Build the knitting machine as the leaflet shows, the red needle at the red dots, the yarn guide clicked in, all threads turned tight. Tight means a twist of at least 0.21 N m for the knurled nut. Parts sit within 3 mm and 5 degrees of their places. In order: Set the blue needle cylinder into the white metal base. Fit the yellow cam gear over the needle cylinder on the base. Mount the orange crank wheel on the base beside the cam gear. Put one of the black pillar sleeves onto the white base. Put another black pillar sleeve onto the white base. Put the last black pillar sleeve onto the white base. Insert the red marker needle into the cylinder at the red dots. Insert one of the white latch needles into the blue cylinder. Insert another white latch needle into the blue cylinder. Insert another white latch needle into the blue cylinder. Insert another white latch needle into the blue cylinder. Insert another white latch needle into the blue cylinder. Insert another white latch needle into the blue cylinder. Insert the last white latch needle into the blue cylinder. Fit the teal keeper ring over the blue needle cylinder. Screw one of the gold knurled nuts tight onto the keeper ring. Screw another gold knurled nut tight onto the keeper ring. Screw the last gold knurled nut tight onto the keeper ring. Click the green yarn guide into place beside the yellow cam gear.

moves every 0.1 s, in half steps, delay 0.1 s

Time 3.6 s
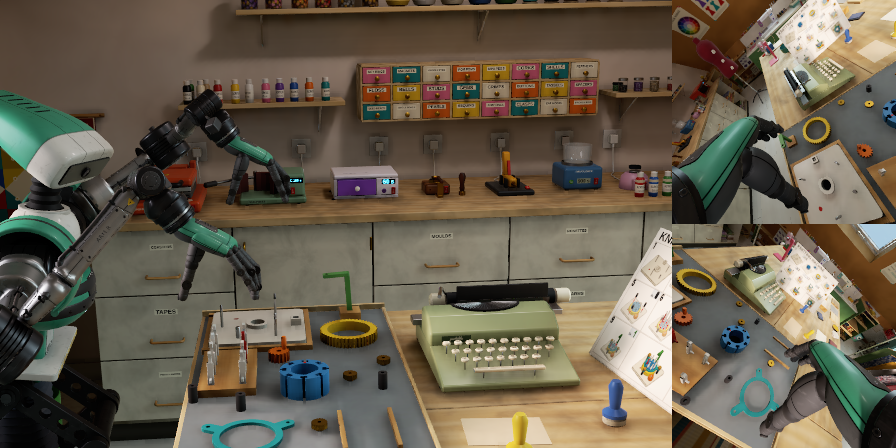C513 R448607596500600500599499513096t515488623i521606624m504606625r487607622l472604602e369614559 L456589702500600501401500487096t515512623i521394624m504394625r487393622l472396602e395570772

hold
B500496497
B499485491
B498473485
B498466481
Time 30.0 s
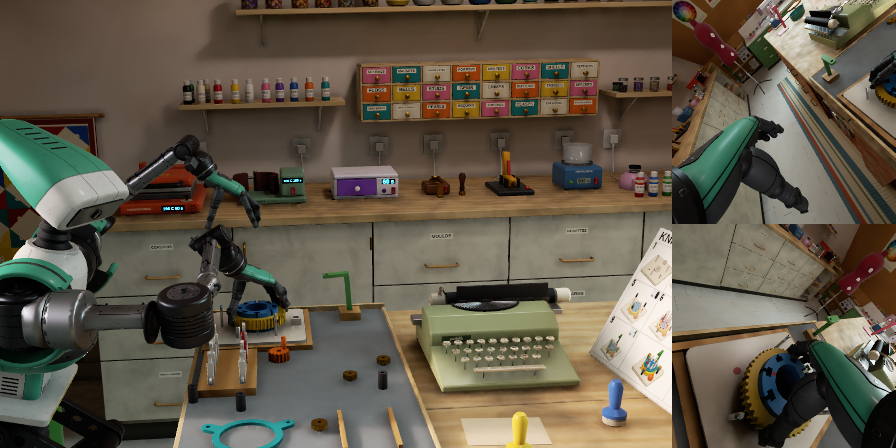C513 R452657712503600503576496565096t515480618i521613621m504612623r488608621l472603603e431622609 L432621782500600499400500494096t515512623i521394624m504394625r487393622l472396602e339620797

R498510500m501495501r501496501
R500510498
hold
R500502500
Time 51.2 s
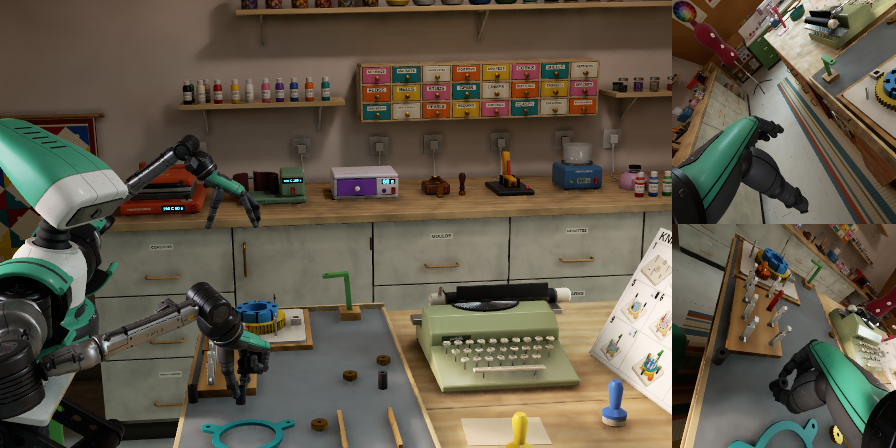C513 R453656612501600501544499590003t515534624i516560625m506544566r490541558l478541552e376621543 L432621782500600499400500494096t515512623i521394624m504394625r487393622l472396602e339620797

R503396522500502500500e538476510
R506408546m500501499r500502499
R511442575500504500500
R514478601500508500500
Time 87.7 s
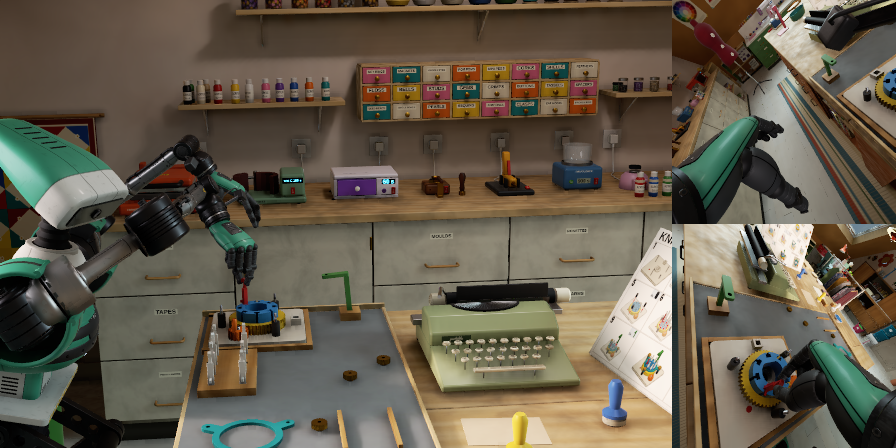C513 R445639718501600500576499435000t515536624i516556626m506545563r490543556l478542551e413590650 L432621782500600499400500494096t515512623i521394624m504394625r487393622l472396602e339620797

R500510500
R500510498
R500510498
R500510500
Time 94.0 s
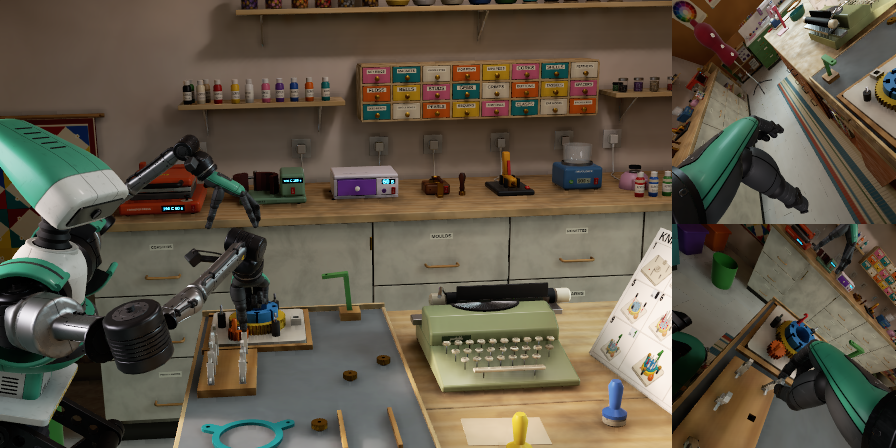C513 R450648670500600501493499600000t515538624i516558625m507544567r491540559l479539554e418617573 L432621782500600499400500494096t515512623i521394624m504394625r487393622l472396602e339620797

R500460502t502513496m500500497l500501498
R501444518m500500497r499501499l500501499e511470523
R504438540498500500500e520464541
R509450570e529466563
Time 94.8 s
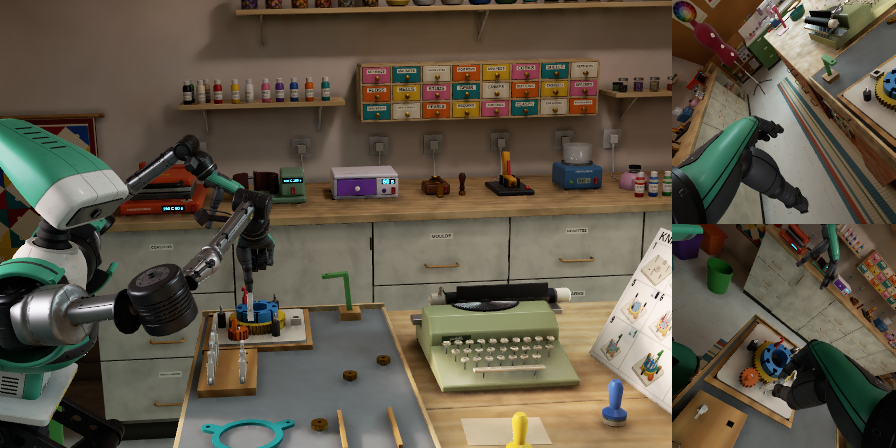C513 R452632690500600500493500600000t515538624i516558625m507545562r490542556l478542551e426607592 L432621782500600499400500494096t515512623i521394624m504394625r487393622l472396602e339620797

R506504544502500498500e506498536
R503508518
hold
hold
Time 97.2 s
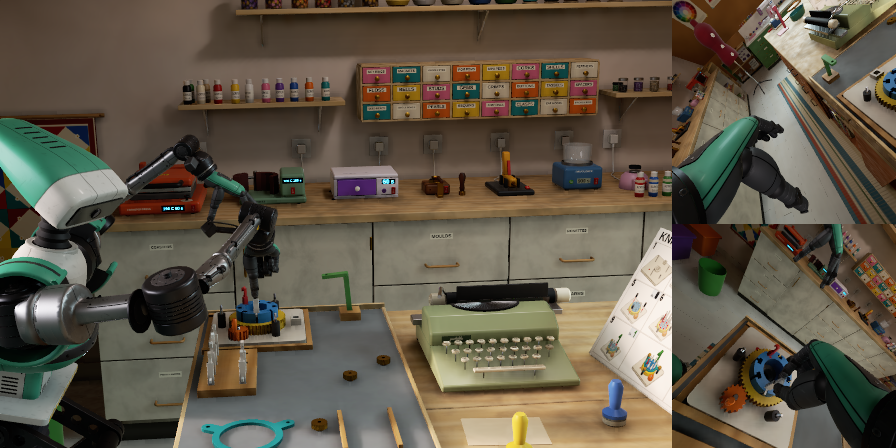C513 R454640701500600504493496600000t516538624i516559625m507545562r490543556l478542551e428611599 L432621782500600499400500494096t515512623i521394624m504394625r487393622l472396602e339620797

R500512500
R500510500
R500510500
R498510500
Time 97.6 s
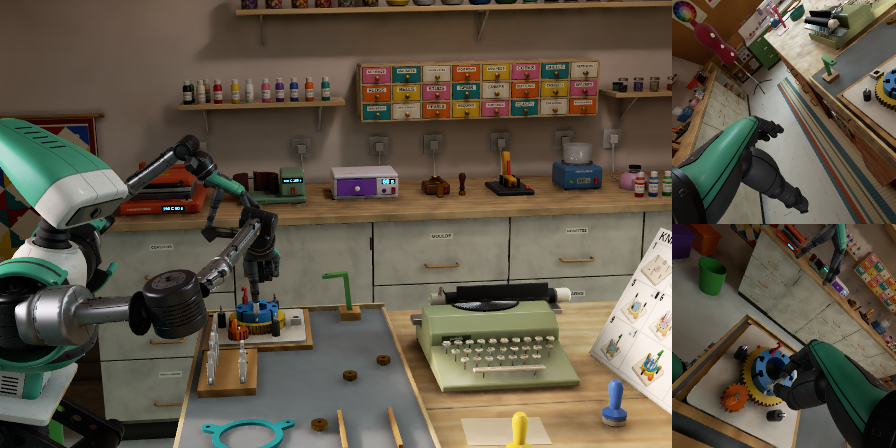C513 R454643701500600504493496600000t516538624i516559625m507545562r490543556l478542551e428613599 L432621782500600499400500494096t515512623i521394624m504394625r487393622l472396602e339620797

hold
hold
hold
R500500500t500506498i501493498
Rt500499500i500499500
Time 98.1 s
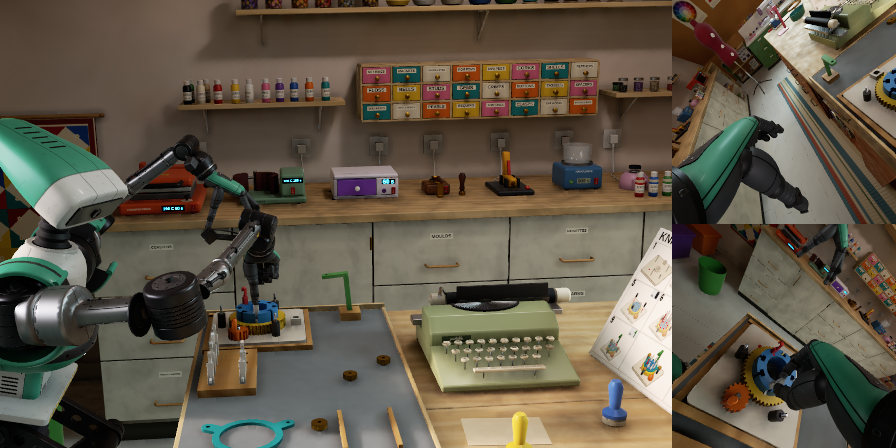C513 R453644701500600505493496600000t516538624i516559625m507545562r490543556l478542551e429613598 L432621782500600499400500494096t515512623i521394624m504394625r487393622l472396602e339620797

Ri500501500
Rt500499500i500502500
Rt501499500i500502500
R500496500t500498500i499503500
R500476500t500497500i499503500e498482502
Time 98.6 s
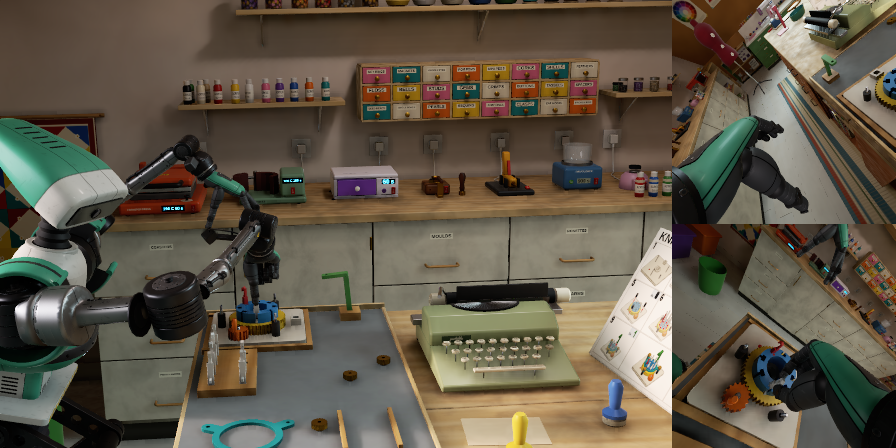C513 R453644701500600504493496600002t516536624i516561625m507545562r490543556l478542551e429613598 L432621782500600499400500494096t515512623i521394624m504394625r487393622l472396602e339620797

R496456494t500495500i500502500m500499504r500500503l500499503
R481454469498500500500t499495500r500499504
R463466438m500499507r500497505l501498506
R448486414498500500500m500500504r500498505l500499503
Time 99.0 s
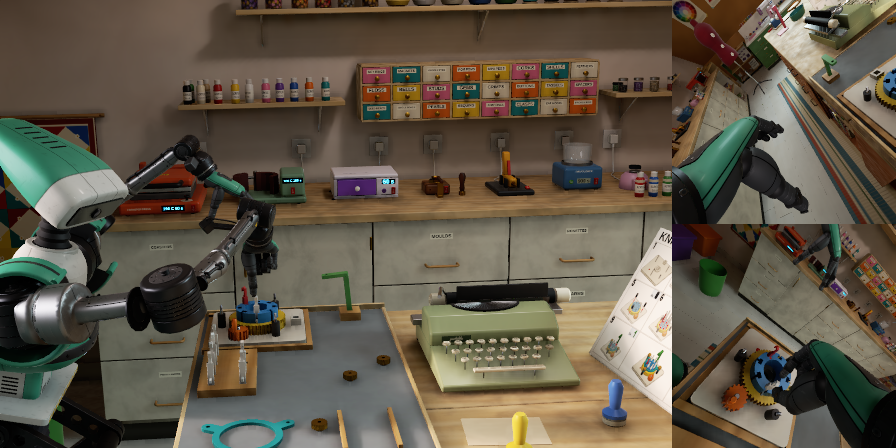C513 R452637698500600504493496600008t516531624i515564625m507544565r490542559l478541553e428609597 L432621782500600499400500494096t515512623i521394624m504394625r487393622l472396602e339620797

R440502399496500502500r500500504l500500503e460504402
R439512397496500502500m499500502r500501503l500500502e450508400
R440520405496500502500r500500502e446514408
R459532436m500500502
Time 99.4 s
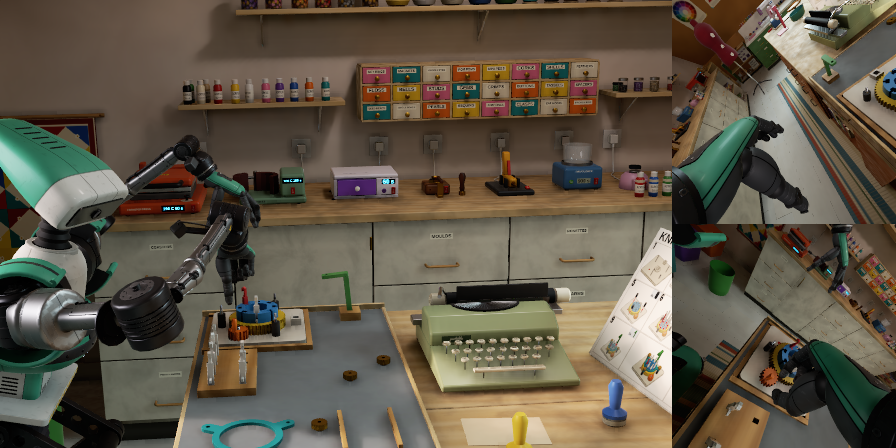C513 R442636681500600503494498600009t515530624i516564625m507544569r490541564l478540557e420610577 L432621782500600499400500494096t515512623i521394624m504394625r487393622l472396602e339620797

R479542469m500500502r500499501l501500501
R494530492m500500502
Rm500500502
Rm500500502l500499501
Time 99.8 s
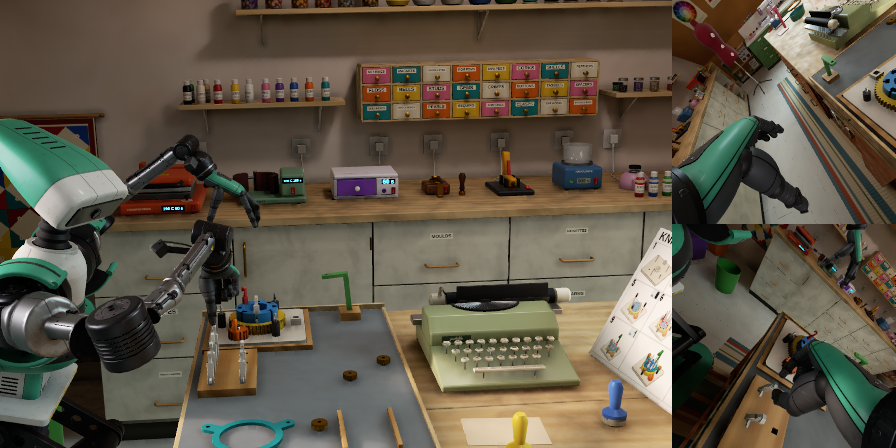C513 R434643669500600501494499600009t515530624i516564625m506544572r490540566l479540559e414614567 L432621782500600499400500494096t515512623i521394624m504394625r487393622l472396602e339620797

R498500500
hold
R500510500
R500518500
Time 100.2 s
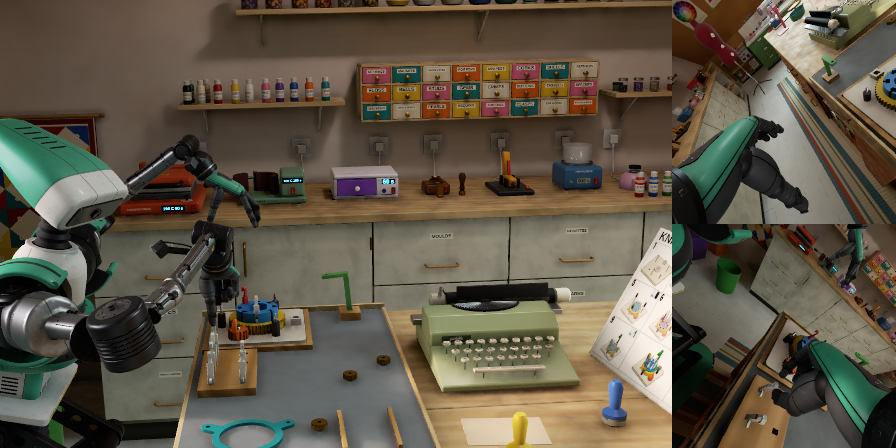C513 R434643669500600501493499600009t515530624i516564625m506544574r490540566l479539560e414614568 L432621782500600499400500494096t515512623i521394624m504394625r487393622l472396602e339620797

R500522500
R500520500
hold
hold
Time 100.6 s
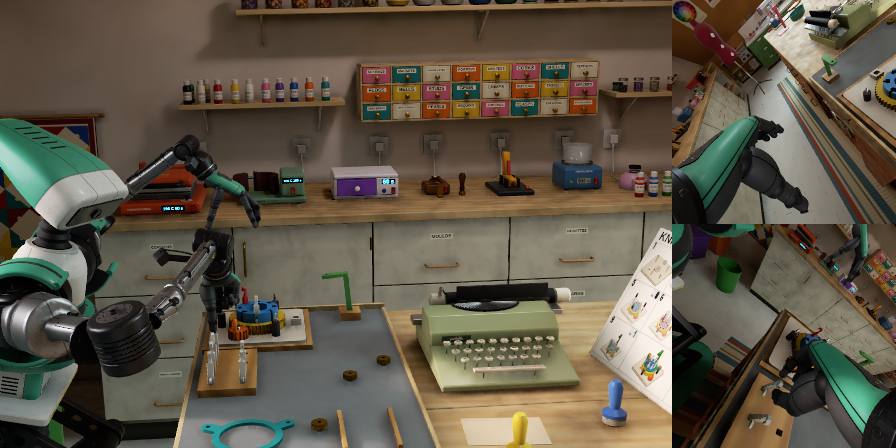C513 R434648670500600501494499600009t515530624i516564625m506544574r490540566l479539560e414616567 L432621782500600499400500494096t515512623i521394624m504394625r487393622l472396602e339620797

R500500500
Rt500504500i500496500
hold
Rt500504500i500495500
Rt499504500i500495500
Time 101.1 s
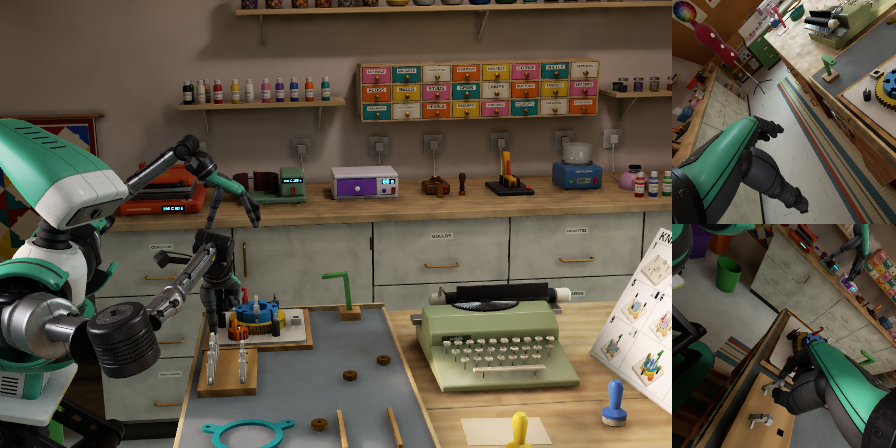C513 R435648670500600501494499600005t515532624i516561625m506544574r490540566l479539560e414616567 L432621782500600499400500494096t515512623i521394624m504394625r487393622l472396602e339620797

Ri500495500
hold
Rt501504498i501495498
Rt502510497i502490496m500500497r500500498l500500498
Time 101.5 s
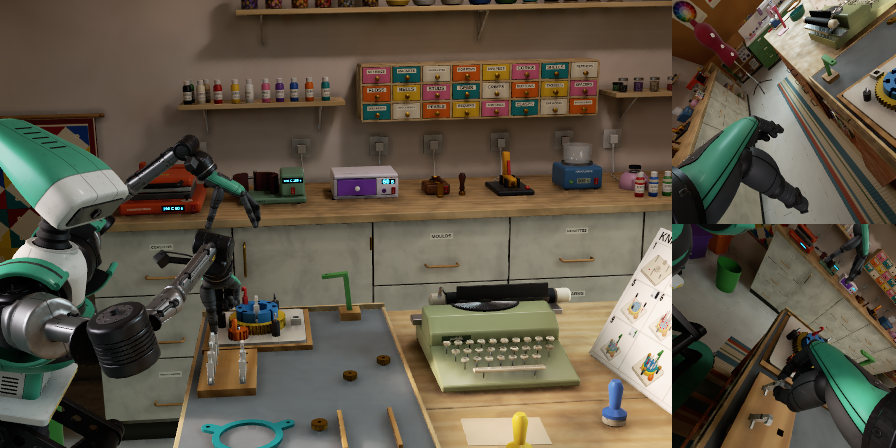C513 R435648670500600501494499600001t515534625i516557626m506544574r490540566l479539560e414616567 L432621782500600499400500494096t515512623i521394624m504394625r487393622l472396602e339620797

Rt502514495i502487495r500500497l501500497
Rm500500497r500500497
Rm500500497r500500497l501501497
Ri502487495m500500497r500500497
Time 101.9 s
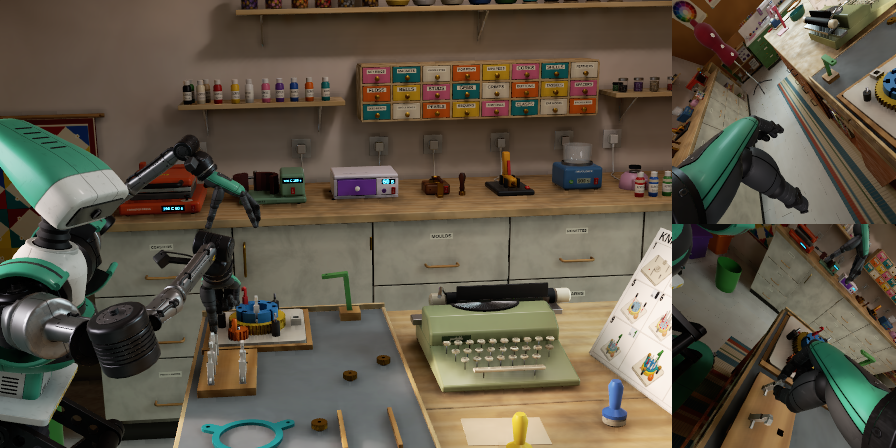C513 R435648670500600501494499600000t515536624i516556625m506544571r490540563l479539557e414616567 L432621782500600499400500494096t515512623i521394624m504394625r487393622l472396602e339620797

Rm500500497r500500497l500500498
Rm500500497r500500497l500500498
hold
R500488498m500500497r500501498l500501498
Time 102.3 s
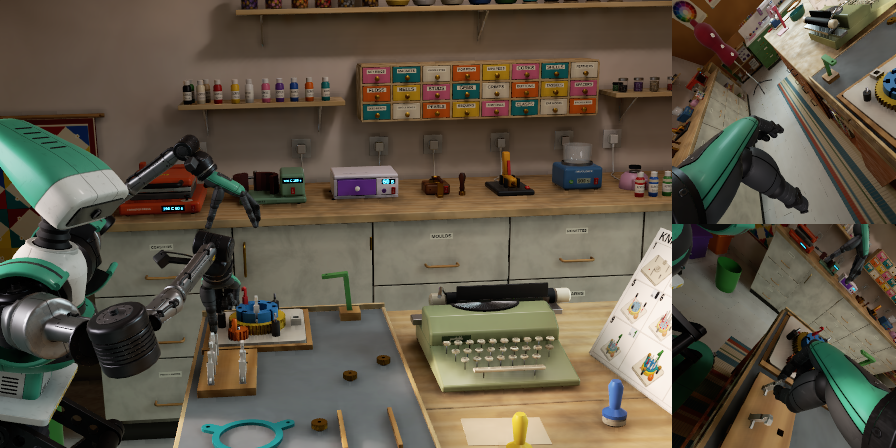C513 R435648670500600501494499600000t515536624i516556625m506544567r491540559l479539554e414616567 L432621782500600499400500494096t515512623i521394624m504394625r487393622l472396602e339620797

R500470498
R500444500m500500497
R500420502m500501498r499501499l500501499e505464514
R505418520498512500500e513456527
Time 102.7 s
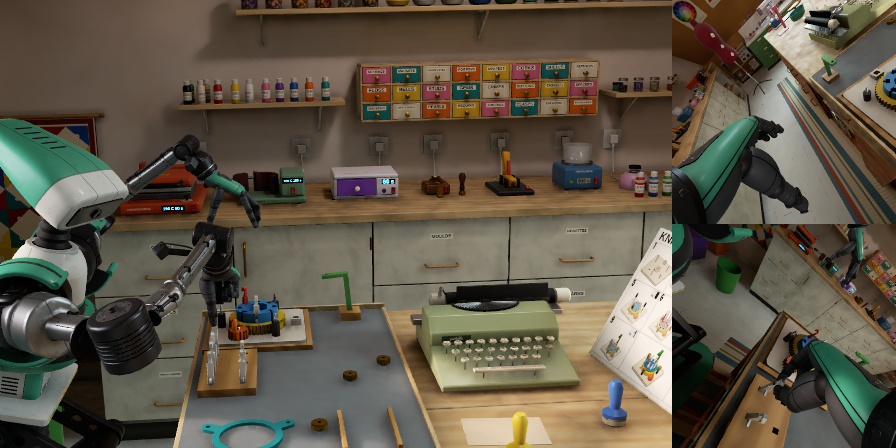C513 R435642669500600501494499600000t515536624i516556625m507544564r491540558l479540552e414614568 L432621782500600499400500494096t515512623i521394624m504394625r487393622l472396602e339620797

R516436551498532500500e520452541
R527464579500552500500r500501499e524446555
R534486598500564500500e525442571
R535500606500570498500e524442585
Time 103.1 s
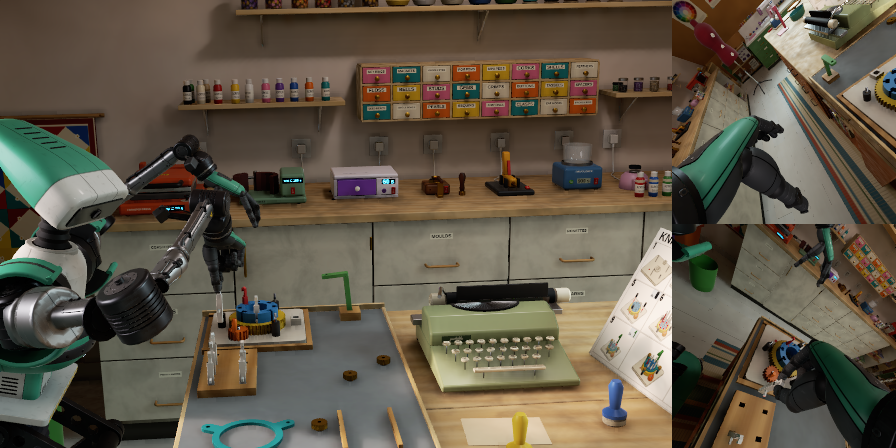C513 R438628679500600500515500599000t515536624i516556625m507545563r490541557l478541551e418604576 L432621782500600499400500494096t515512623i521394624m504394625r487393622l472396602e339620797

R535504606502570498500e518440597
R530508587502558498500
R519516557502538498500
R511516529502520496500
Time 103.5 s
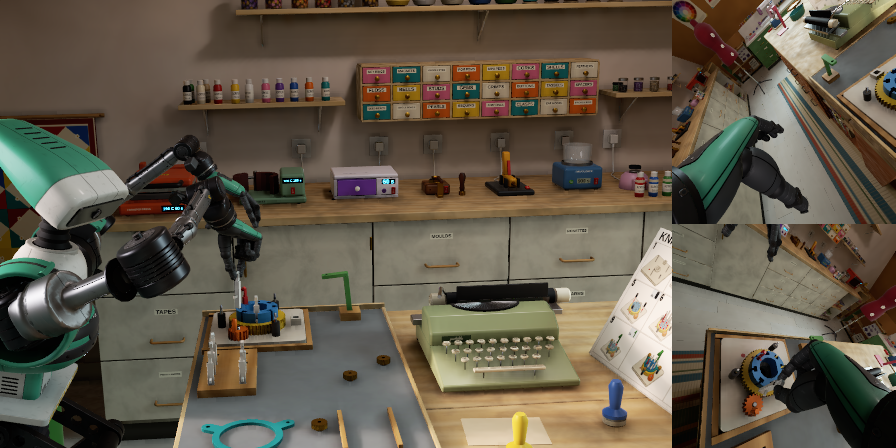C513 R444628698499600501555500583000t515536624i516556625m507545563r490542556l478541551e422592596 L432621782500600499400500494096t515512623i521394624m504394625r487393622l472396602e339620797

hold
R502502500500502498500
R500500500
hold
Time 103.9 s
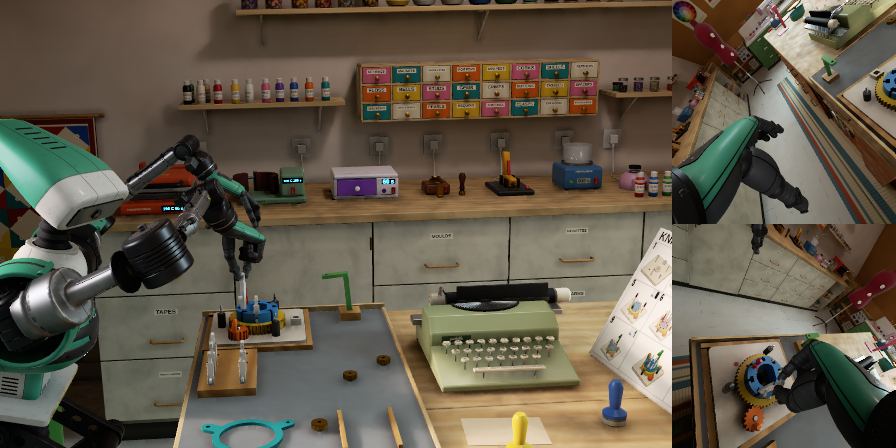C513 R446631704500600501566499575000t515536624i516556625m507545563r490542556l478541551e422591600 L432621782500600499400500494096t515512623i521394624m504394625r487393622l472396602e339620797

hold
hold
R498500500502504498500
R498502500504510498500
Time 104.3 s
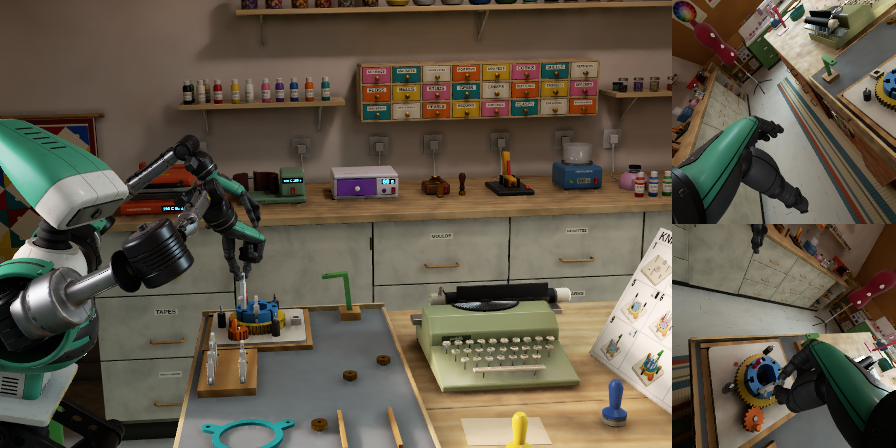C513 R446631704500600501566499575000t515536624i516556625m507545563r490542556l478541551e422591600 L432621782500600499400500494096t515512623i521394624m504394625r487393622l472396602e339620797

R498504498504512496500
R498504498502510496500
R500506500
R500510500
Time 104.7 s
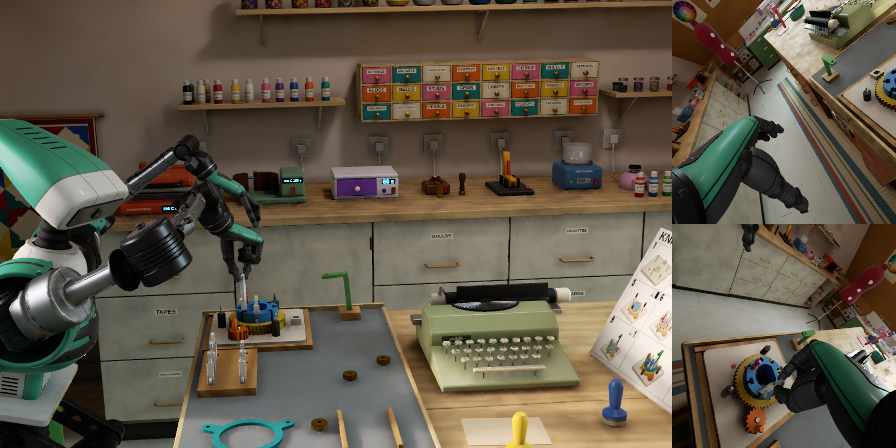C513 R446631704503600503570496571000t515536624i516556625m507545563r490542556l478541551e422590600 L432621782500600499400500494096t515512623i521394624m504394625r487393622l472396602e339620797

R500512500
R498512500
R498510500
R500510498
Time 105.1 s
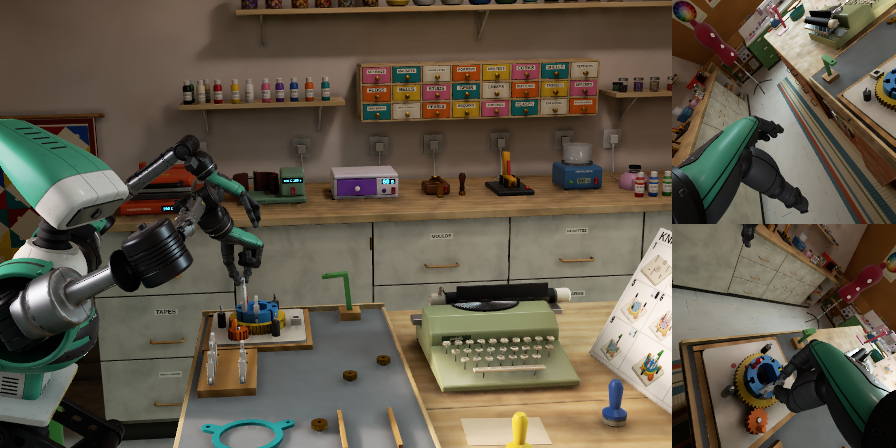C513 R446634704503600503571496570000t515536624i516556625m507545563r490542556l478541551e422591600 L432621782500600499400500494096t515512623i521394624m504394625r487393622l472396602e339620797

R500510498
R500510500
R500510500
R500512500e500500500
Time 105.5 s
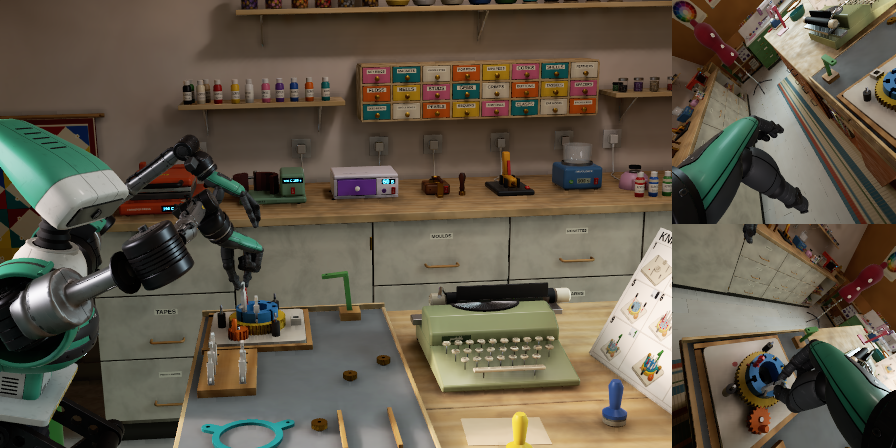C513 R446636704503600503571495570000t515536624i516556625m507545563r490542556l478541551e422591600 L432621782500600499400500494096t515512623i521394624m504394625r487393622l472396602e339620797

R500512500e498496498
R498510500
R498510500
R500512498
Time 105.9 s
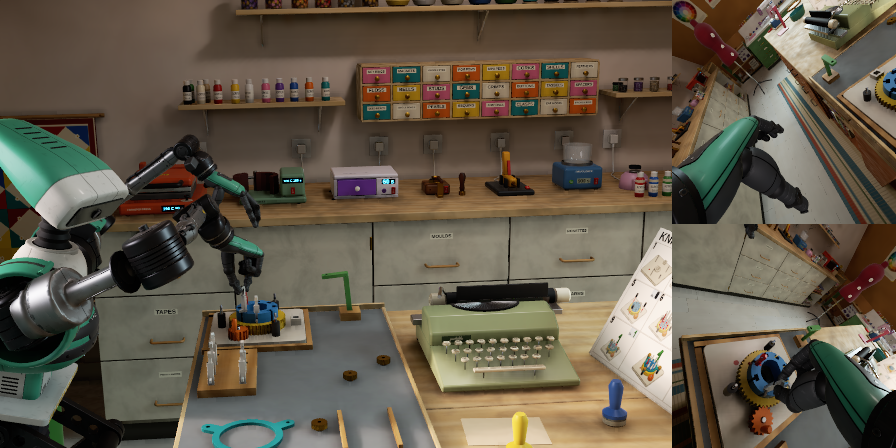C513 R446639704503600503571495570000t515536624i516556625m507545563r490542556l478541551e422591600 L432621782500600499400500494096t515512623i521394624m504394625r487393622l472396602e339620797

R502510500
R500510500
R500510500
R500510500
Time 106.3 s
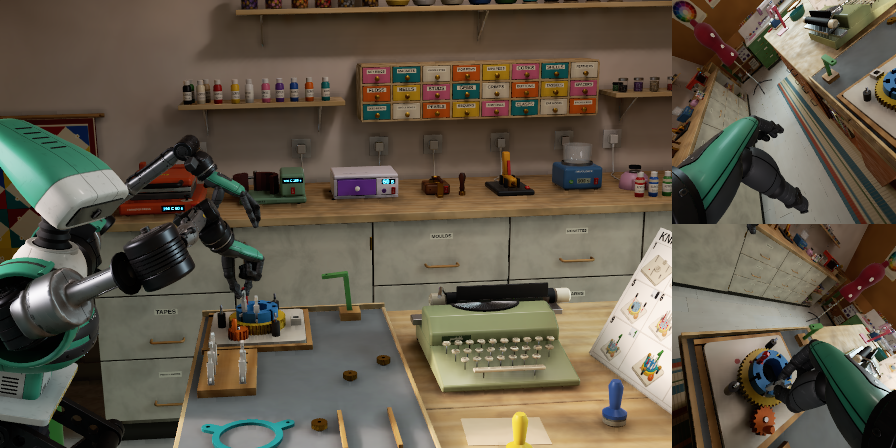C513 R446641704503600503571496570000t515536624i516556625m507545563r490542556l478541551e423592600 L432621782500600499400500494096t515512623i521394624m504394625r487393622l472396602e339620797

R500510500
R498510500
R498506500t502513496r500501499
hold
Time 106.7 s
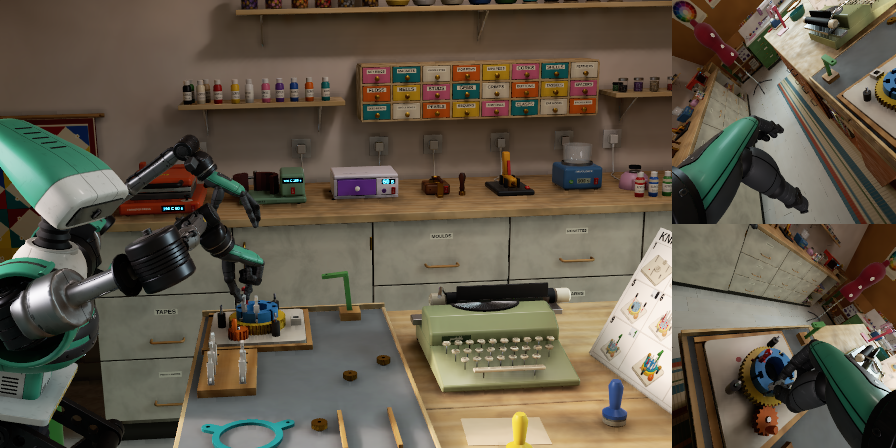C513 R446644704503600503571495570000t515536624i516556625m507545563r490542556l478541551e423593600 L432621782500600499400500494096t515512623i521394624m504394625r487393622l472396602e339620797

hold
Rt501507498i501493498
R500500498t500500499i500499500
Rt500499500i500501500
R500500500t500498500i500501500
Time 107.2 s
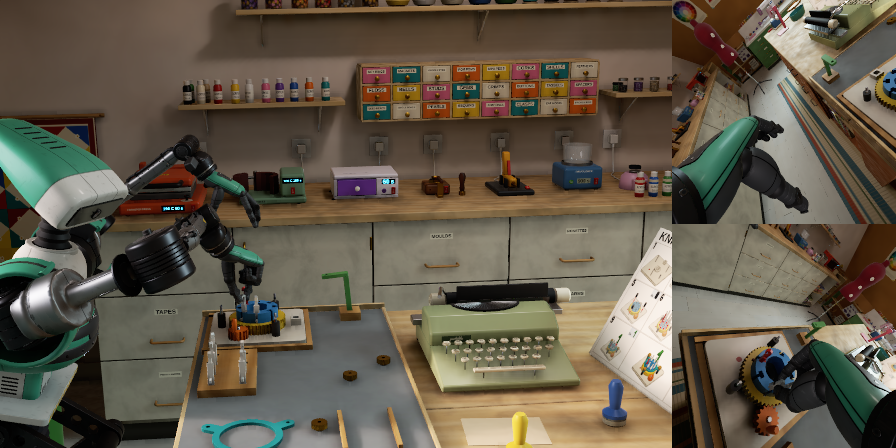C513 R446644704503600503571495570001t515535624i516557626m507545563r490543556l478541551e423593599 L432621782500600499400500494096t515512623i521394624m504394625r487393622l472396602e339620797

Rt500498500i500502499
R500496500t500498500i499503500
R498476500t500497500i499504500
R498454496i499504500m500498503r500499502l500500502
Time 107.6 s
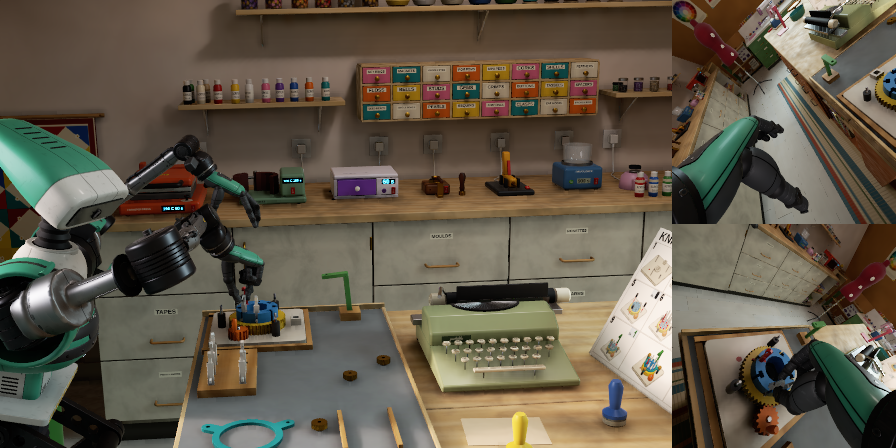C513 R446644704503600503571496570004t515533624i516559625m507545563r490543556l478541551e423593600 L432621782500600499400500494096t515512623i521394624m504394625r487393622l472396602e339620797

R495440478500490500500m500499504r500498506l500499503
R490442456500476502500t500499500i500502500m500499507r500499505l501498506
R481472423498458502500r500499503e480522413
R477508395498444502500r500500502l500500503e473550389
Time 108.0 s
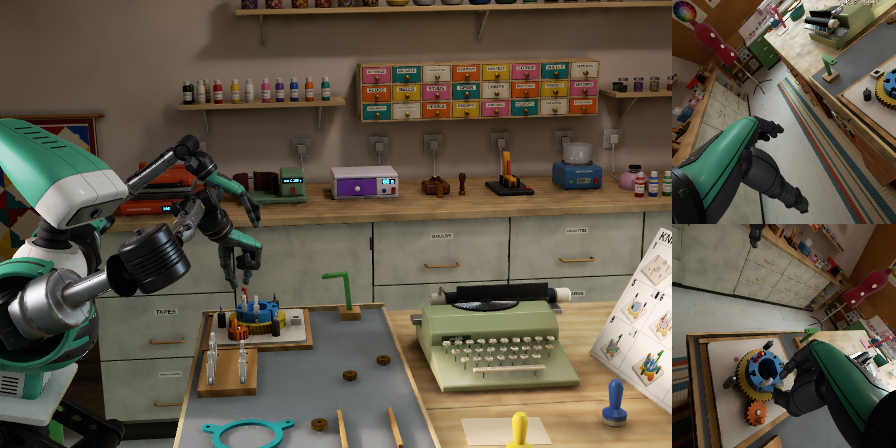C513 R445632700503600504565496576008t515531624i515563625m507543568r490541561l478540555e421592594 L432621782500600499400500494096t515512623i521394624m504394625r487393622l472396602e339620797

R473526383498438502500t500499501m500500502r500500502l500500502e467568386
R473530383496436504500m500500502r500500502l500500502e459570396
R471528385496436502500m500500502r500500502e452560414
R473530391496440502500m499500502r500500502
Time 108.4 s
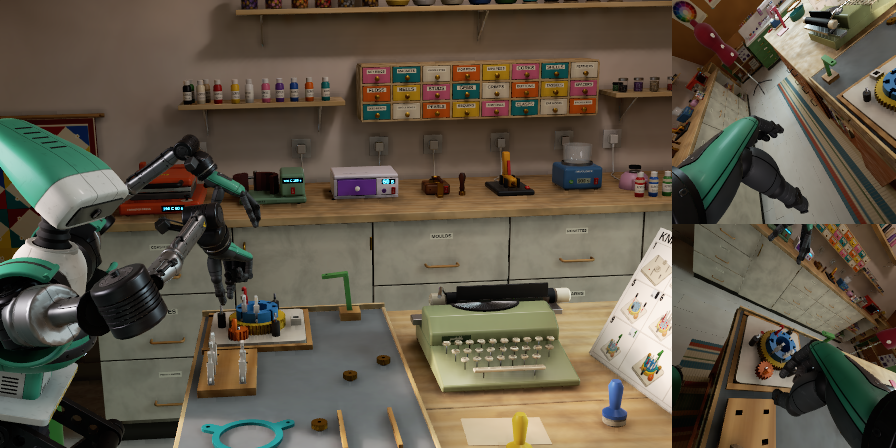C513 R440635679502600503533497594009t515530624i515564625m507543571r490541563l479540558e414604571 L432621782500600499400500494096t515512623i521394624m504394625r487393622l472396602e339620797

R480530417498456502500m499500502r500500502
R488530449498472502500
R495520478498486502500
R498508494
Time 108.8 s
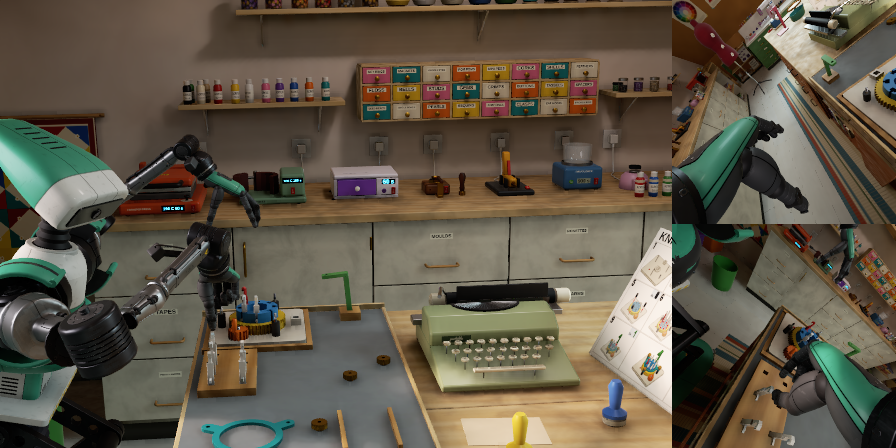C513 R436641659501600502497498600009t515529625i515564625m506543574r490541565l479539559e406613559 L432621782500600499400500494096t515512623i521394624m504394625r487393622l472396602e339620797

hold
hold
R500508500
R500518500
